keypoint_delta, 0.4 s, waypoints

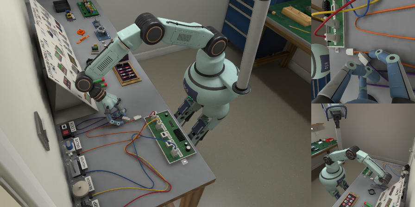R -118 877 731, 63 76 -14, -75 65 15, 37, tips 0 29 102, 22 12 146, -23 13 146. Base. Camera 901, 2 73 69, 100 -3 0

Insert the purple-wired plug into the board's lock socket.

R500500500483515503517486496t500500499i490495501m510495501 B500500500
